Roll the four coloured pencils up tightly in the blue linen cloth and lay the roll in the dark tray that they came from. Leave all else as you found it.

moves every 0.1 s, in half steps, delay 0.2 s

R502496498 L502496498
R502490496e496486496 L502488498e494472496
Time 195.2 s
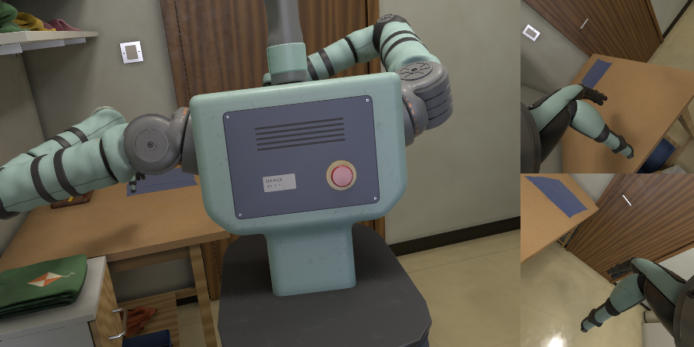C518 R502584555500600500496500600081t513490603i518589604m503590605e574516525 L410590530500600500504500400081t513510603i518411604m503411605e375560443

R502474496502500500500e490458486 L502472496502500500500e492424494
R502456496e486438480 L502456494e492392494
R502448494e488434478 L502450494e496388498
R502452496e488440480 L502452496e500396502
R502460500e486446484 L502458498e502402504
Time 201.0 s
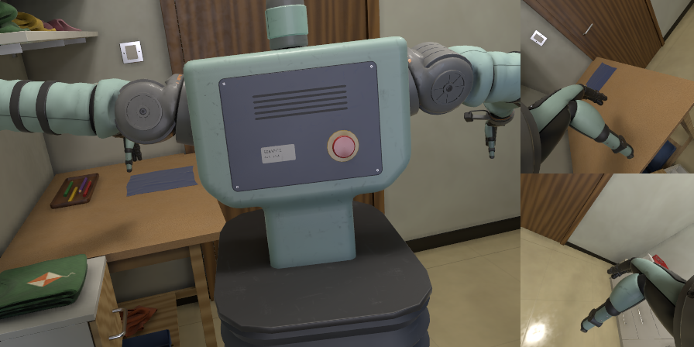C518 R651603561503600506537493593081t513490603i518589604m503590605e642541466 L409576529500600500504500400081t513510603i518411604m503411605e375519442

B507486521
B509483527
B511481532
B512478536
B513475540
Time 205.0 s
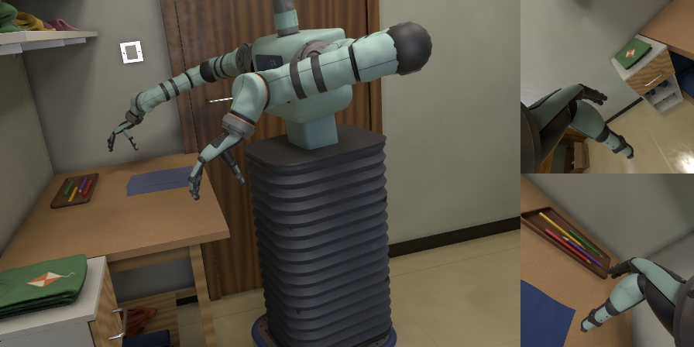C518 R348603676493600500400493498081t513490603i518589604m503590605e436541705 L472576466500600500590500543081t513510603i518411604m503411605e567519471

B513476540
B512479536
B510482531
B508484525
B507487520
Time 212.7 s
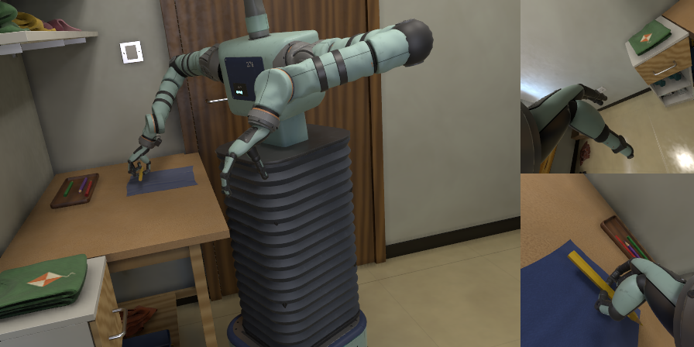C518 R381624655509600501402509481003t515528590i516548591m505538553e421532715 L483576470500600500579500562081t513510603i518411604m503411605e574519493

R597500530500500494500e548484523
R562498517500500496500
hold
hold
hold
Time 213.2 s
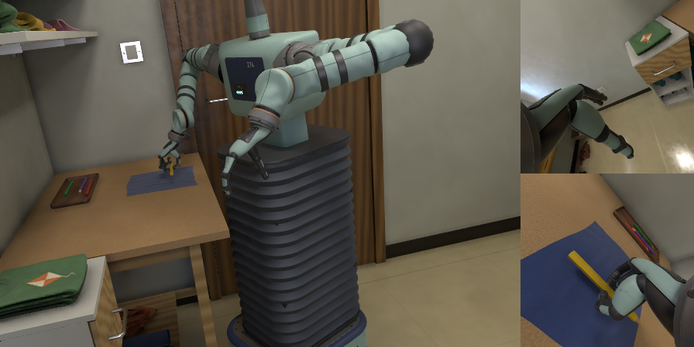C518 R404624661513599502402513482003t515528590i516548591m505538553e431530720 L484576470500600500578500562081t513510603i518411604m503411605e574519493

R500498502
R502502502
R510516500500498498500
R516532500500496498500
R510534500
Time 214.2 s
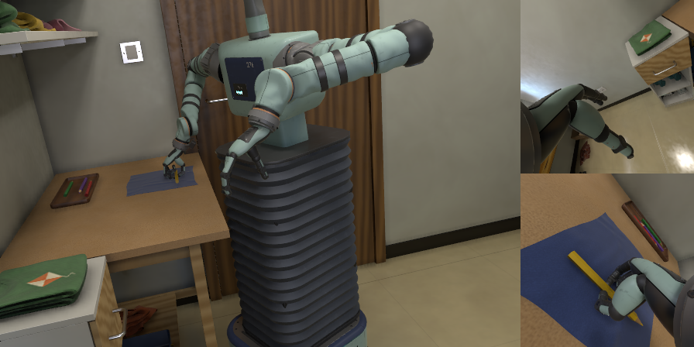C518 R406633661514599503403514481004t515527590i516548591m505538553e434538721 L484576470500600500579500562081t513510603i518411604m503411605e574519493

Rt500497500i500503500
Ri500504500
Rt500499500i499505500m500499503
Ri499505501m500500505
Ri498504501m500500505
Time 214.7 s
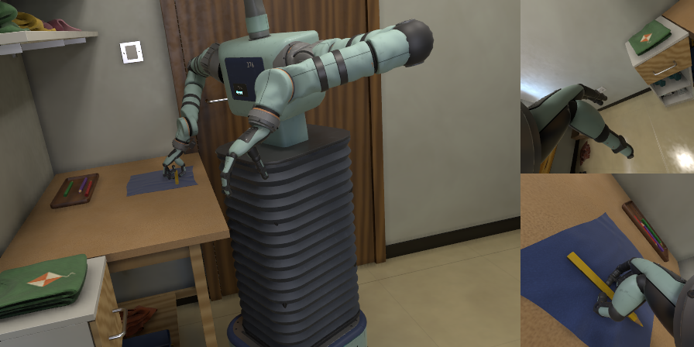C518 R406633661514599503403514481009t515524590i516552591m505538553e434539721 L484576470500600500579500562081t513510603i518411604m503411605e574519493

Ri498504501m500500505
Rm500499504
hold
Rt499500500i499501501m500500502
R500494502
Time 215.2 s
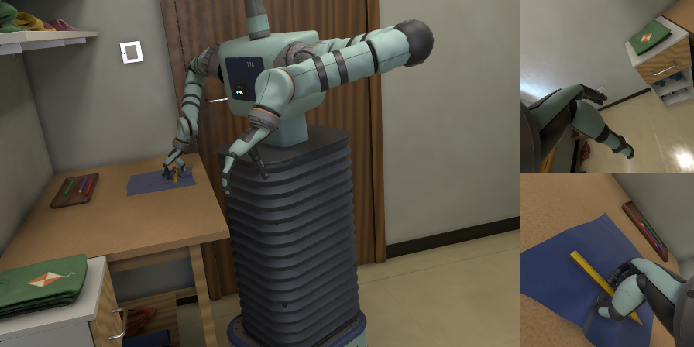C518 R406633661514599503403514480010t515524590i514556591m505536561e434538721 L484576470500600500579500562081t513510603i518411604m503411605e574519493

R496470502e480464494
R486446502i500499500e466436487
R458450507
R430468517
R410482522
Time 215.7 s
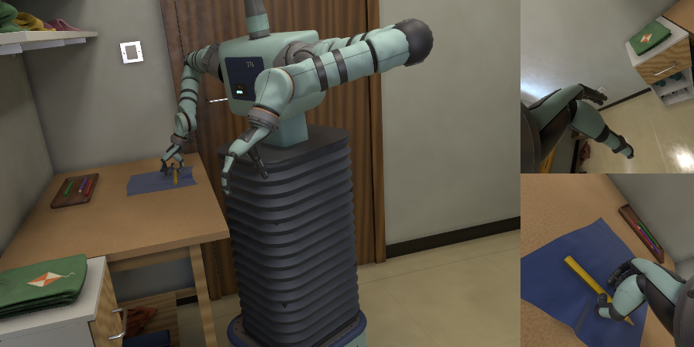C518 R403625661514599502403514480010t514524590i514557592m505537562e428527719 L484576470500600500579500562081t513510603i518411604m503411605e574518493

R399492526502498500500t500499500
R395496526e447468459
R395494526
R395494526
R395494528t500499500i500501499
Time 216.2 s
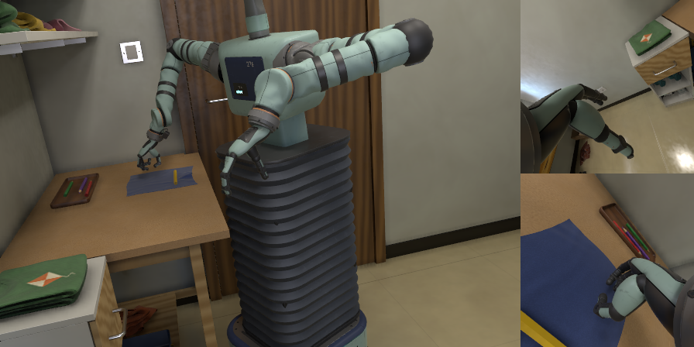C518 R377622668515599503403515480011t514523590i514556592m505537562e414516709 L484577470500600500578500562081t513510603i518411604m503411605e574519493

R397494528
R397494528i500501500
R395494526500498502500
R396496524t500499500
R398496524
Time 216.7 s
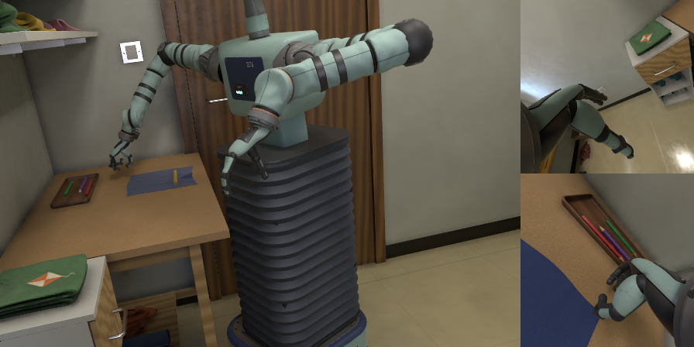C518 R347621675515599503403515480012t514522590i514557592m505537562e408525705 L483576470500600500579500562081t513510603i518411604m503411605e574518493

R397496526t500499500i500501500
R397496528
R405496524
R448500513502498502500
R488502504
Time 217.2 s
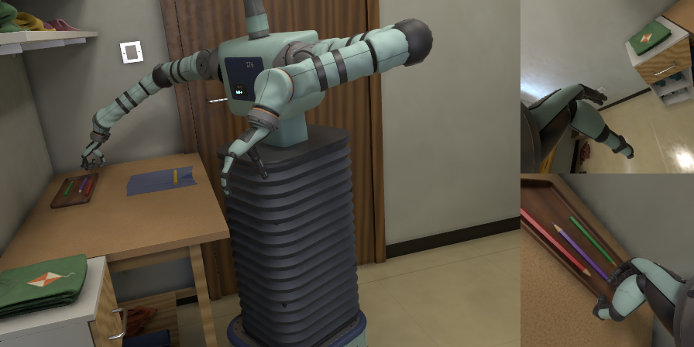C518 R318621682515599502403515479013t514521590i514558592m505537562e399547694 L483576470500600500579500562081t513510603i518411604m503411605e574519493

hold
R504496502
hold
R502498500
R502502502500500498500
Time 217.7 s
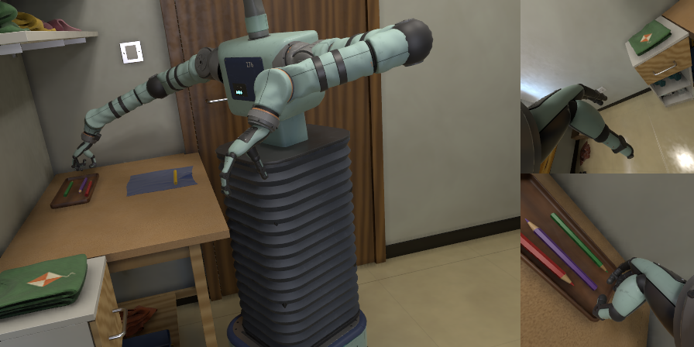C518 R314621683514599503403514478014t514521590i514558592m505537562e398549692 L484576470500600500579500562081t513510603i518411604m503411605e574519493

R506518516502500490500
R511536526504498484500
R510540516502498488500
R506534504
R506518492
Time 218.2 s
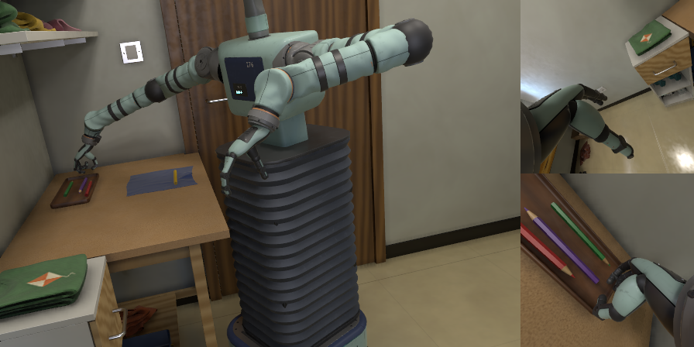C518 R315627687521598505405522477014t514521590i514558592m505537562e395554684 L483576470500600500579500562081t513510603i518411604m503411605e574519493

R506502482
R509496474
R511496466
R511496464
R511494466
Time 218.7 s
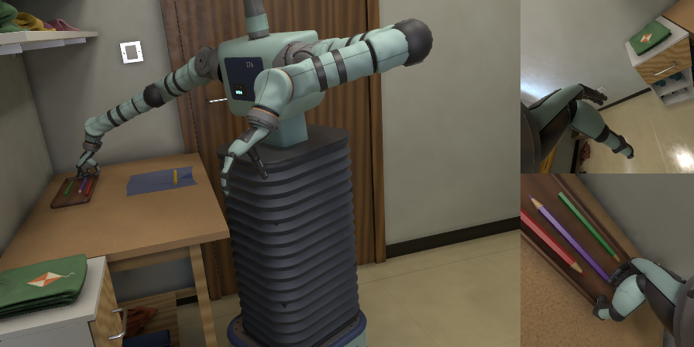C518 R316630682522597505405523478014t514521590i514558592m505537562e396555686 L483576470500600500579500562081t513510603i518411604m503411605e574519493

R508482482
R504470494t500497500i500502499
R506466480498500508500t499495501i499505500
R511468456496500516500t499495500i499504500
R515476438494500522500t500497500
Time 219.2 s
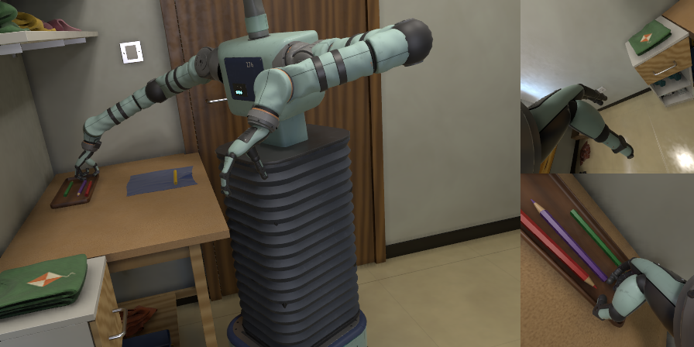C518 R318626676521598505405522478016t514520590i514559591m505537562e398549691 L483576470500600500579500562081t513510603i518411604m503411605e574518493

R517488428493500526500
R518494424491500528500
R517496426491500526500
R511496454494498516500
R504496486
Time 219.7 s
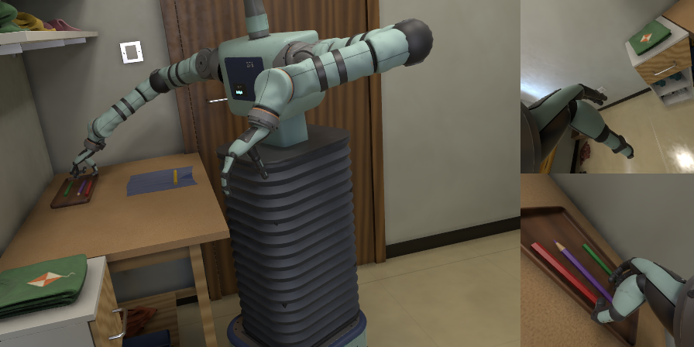C518 R321623658498600500403498477021t514516590i514562592m505537562e401545696 L483576470500600500579500562081t513510603i518411604m503411605e574518493

hold
hold
hold
hold
R496510496500500506500
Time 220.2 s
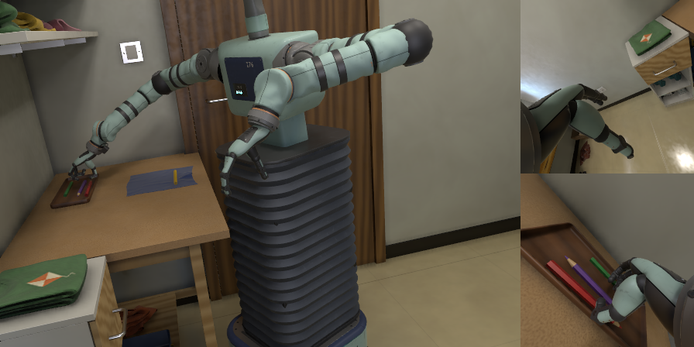C518 R322623654494600498403494477021t514516590i514562592m505537562e401546697 L483576470500600500579500562081t513510603i518411604m503411605e574518493

R492524492498502512500
R494526494498502510500
R498522500500500504500
R502510500
R502500500
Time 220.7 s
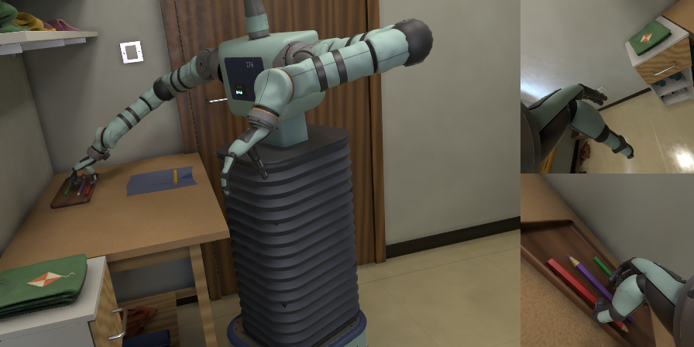C518 R320628653488599497403488477021t514516590i514562592m505537562e402553695 L483576470500600500579500562081t513510603i518411604m503411605e574519493

R494500500
R486500498
R486500496
R486498498
R492498500
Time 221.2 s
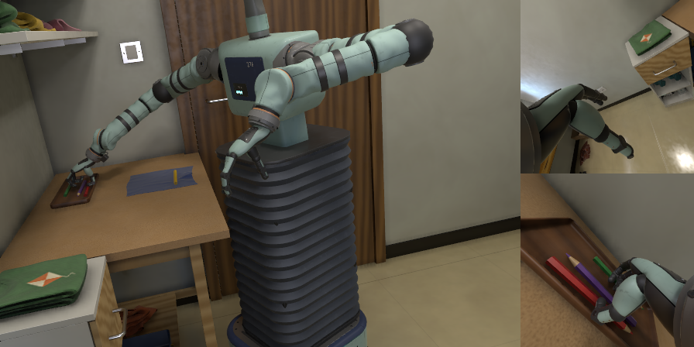C518 R318629652488599498403488477021t513516590i514562592m505537562e401554693 L484576470500600500579500562081t513510603i518411604m503411605e574518493

R498496500
R504486502
R510478502
R522486504500500498500
R530498507
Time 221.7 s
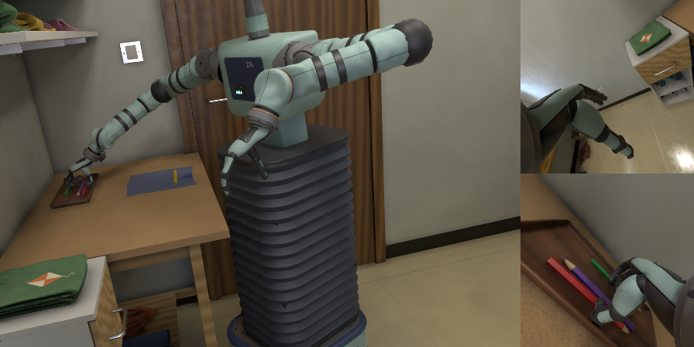C518 R317627652488599498403488477021t514516590i514562592m505537562e401552693 L483576470500600500579500562081t513510603i518411604m503411605e574518493

R524510506500500498500
R510516502
R502510500
R500506500500500498500
R494508500502500488500t500500501
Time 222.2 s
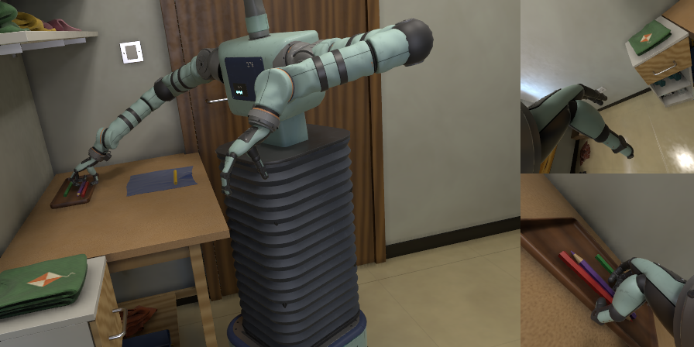C518 R321628653490599498403489477021t513517590i514562592m505537562e403553695 L484576470500600500579500562081t513510603i518411604m503411605e574518493

R488508498504500480500
R484506498504500486500
R484504498
R488502500t501500501
R490502500t501500501
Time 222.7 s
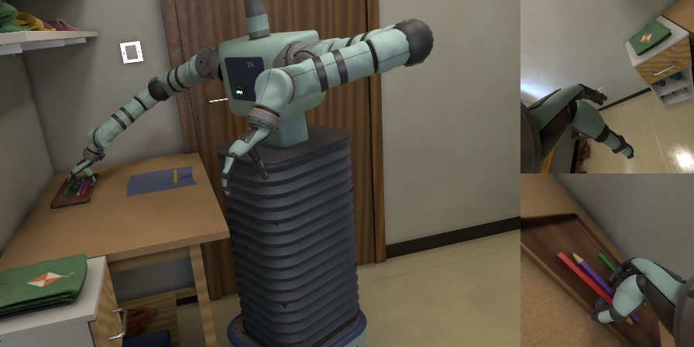C518 R319630652500600500403500477021t513516590i514562592m505537562e398551690 L483577469500600500579500562081t513510603i518411604m503411605e574518493

R494508500
R498514500
hold
R502514502t501502499
R500514502
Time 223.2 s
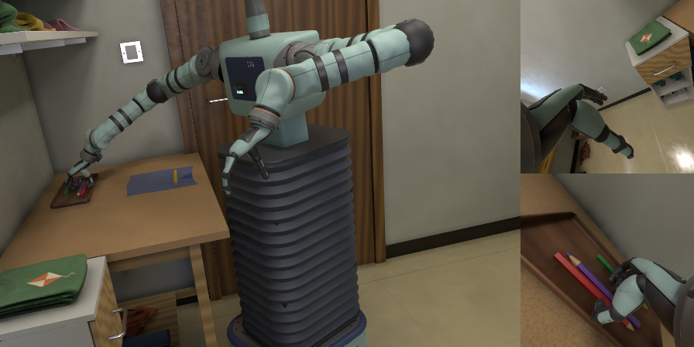C518 R317630652501600501403501477022t513515591i514562592m505537562e397553688 L484577469500600500579500562081t513510603i518411604m503411605e574518493

hold
Rt503502499
R500512504
R500506504t503503499
R500500504t502504500i500497500
Rt502509500i501492500
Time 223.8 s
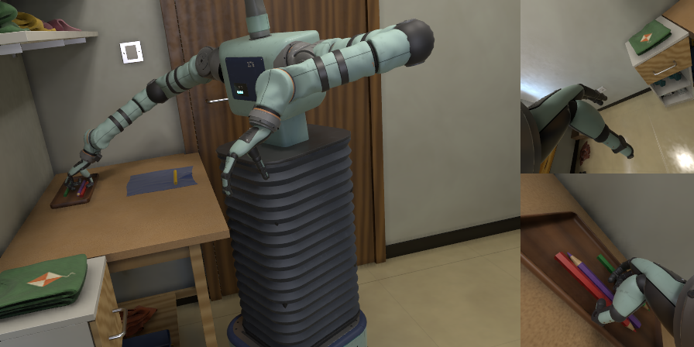C518 R317630652501600501403501477021t513516590i514562592m505537562e397553688 L484577470500600500579500562081t513510603i518411604m503411605e574519493

Rt501505500i500499499
Rt500503499i500498499m500500499
Rt500502499i501497499m500500497
R502494500
Rt500500501i500501501m500500501
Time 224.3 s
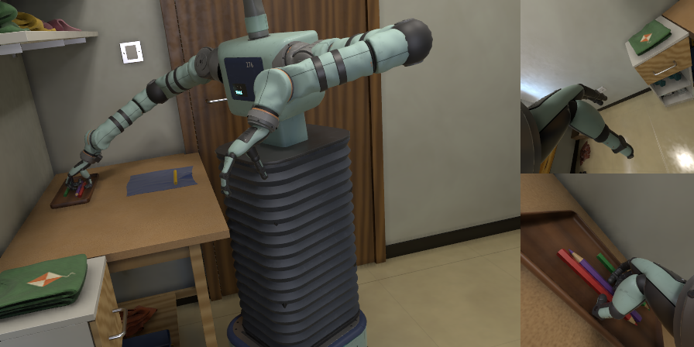C518 R317631652500600500403500477012t514522590i514557591m505537561e397553689 L483576470500600500579500562081t513510603i518411604m503411605e574519493

Rt500499500i499500500
Rt500502499i500497499m499500500
Rt501504499i501495499m500500497
hold
Rt500504499m500500497
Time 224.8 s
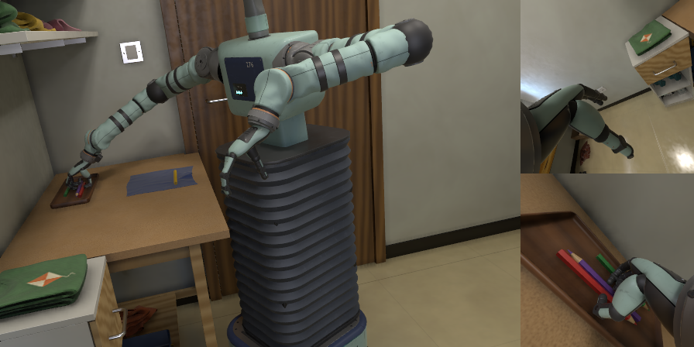C518 R317631652500600500403500477011t514523590i515556591m505537560e397553689 L483576470500600500579500562081t513510603i518411604m503411605e574518493

Ri500495498m500500497
Rt500505498
Rm500500497
hold
Rm500500498
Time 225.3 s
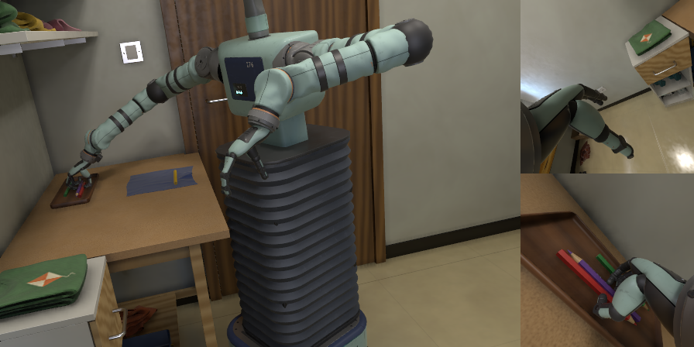C518 R317631652500600500403500477011t514523590i514556591m505537555e397553689 L483576470500600500579500562081t513510603i518411604m503411605e574518493

Rm500501498
hold
hold
hold
hold
hold
hold
hold
hold
hold
hold
hold
hold
hold
hold
hold
Ri501495498
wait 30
R502476502
R508458502
R536460505500500496500
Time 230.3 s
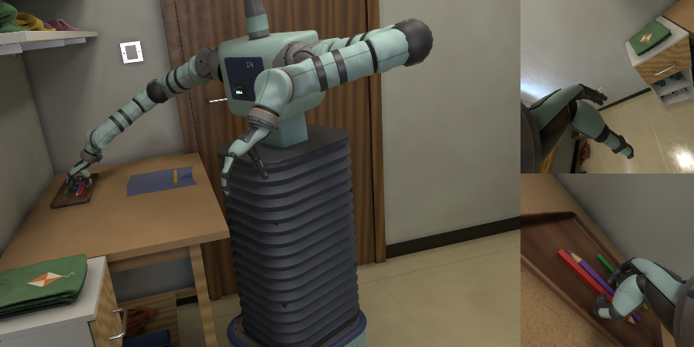C518 R317629652500600500403500477010t514524590i515555591m505538553e397551689 L483576470500600500579500562081t513510603i518411604m503411605e574519493

R566474507502500492500i500498500
R584486510502500490500t500498502i499501502m500499510
R594494512502500488500t500498501m500499509e519444534
R598500512502502486500t500501500i500498500m500500505e519448528
R598502512502502486500t500500501i500500501m500500502
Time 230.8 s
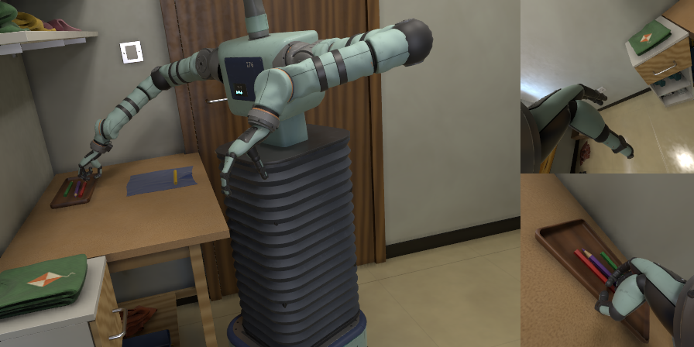C518 R334623654506600502403506477005t515526590i515552591m505536560e402538699 L483576470500600500579500562081t513510603i518411604m503411605e574519493

R598500512500500486500t500500501
R600500514502500486500m500500502
R600500514502502486500i500501500
R598500512502502486500
R598500512502500486500
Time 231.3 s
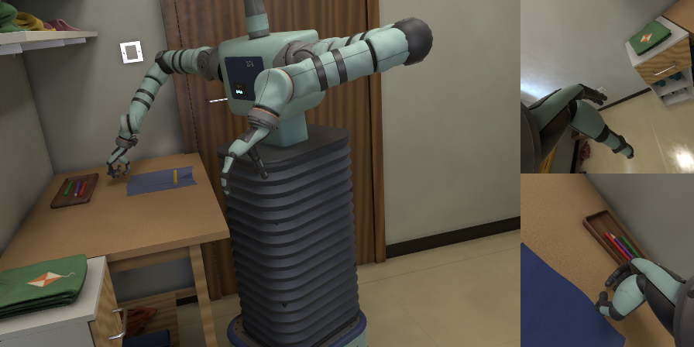C518 R361624657517598504404517479005t515526591i515552592m505536562e408526705 L483576470500600500579500562081t513510603i518411604m503411605e574518493

R598500514502500486500
R598502514502502486500
R600502512502502488500
R600500512502500488500
R592500514502500488500
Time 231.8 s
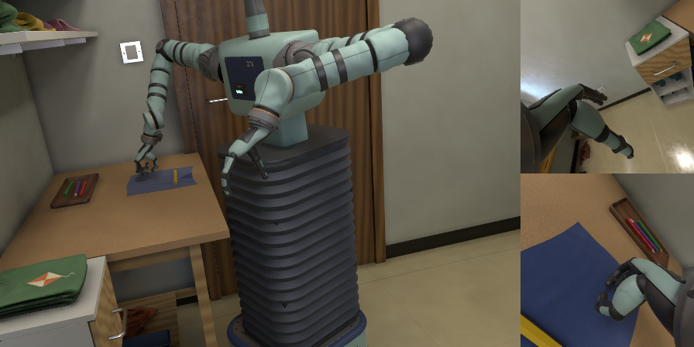C518 R388625661528596506406528481006t515526591i515553592m505536563e410516705 L483576470500600500579500562081t513510603i518411604m503411605e574518493

R556498509502502492500
hold
R504498502500500498500
hold
R496494500t500497500i500502500
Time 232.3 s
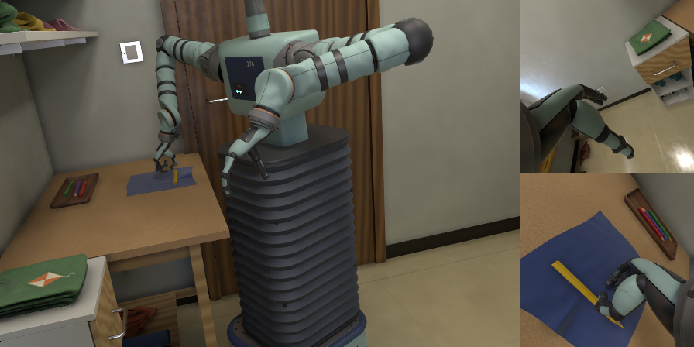C518 R400625662533594507408534482006t515526591i515553592m505536563e410514705 L484576470500600500579500562081t513510603i518411604m503411605e574518493

R468482497t499492500i499508499
R436472497498498504500t499491500i498509500
R416480492498498508500t499493500i499507500
R408492490498500510500
R404498488498500512500
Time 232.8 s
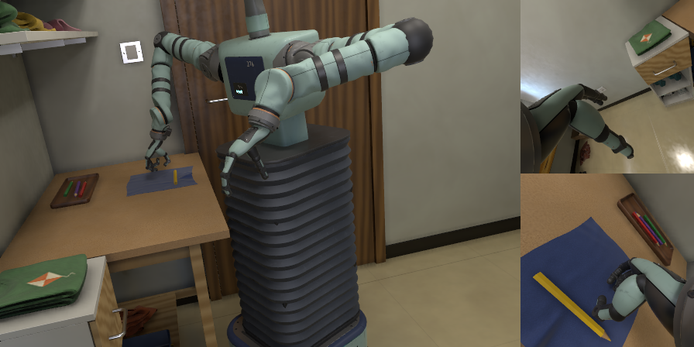C518 R388621661531595507407531481018t514518591i514561592m505537563e409511703 L484577470500600500579500562081t513510603i518411604m503411605e574518493

R404498488498498514500
R404498488496498514500
R404498488496498514500
R404498488498498514500
R404498490498498514500
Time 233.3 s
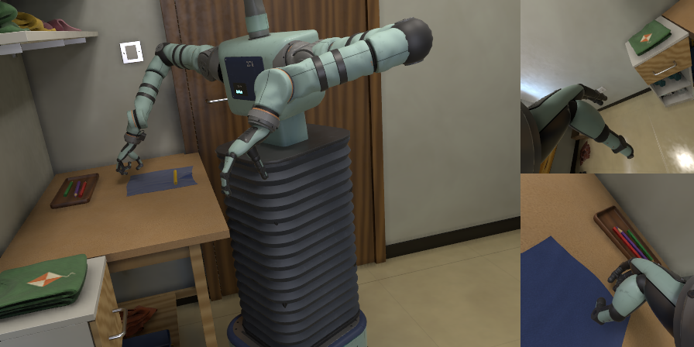C518 R361621657520598504404521479020t513517591i514562592m505537563e408524705 L483576470500600500579500562081t513510603i518411604m503411605e574518493

R404498490498498514500
R404498488498500514500
R406500488498500514500
R406498490498498516500
R404498488498498516500
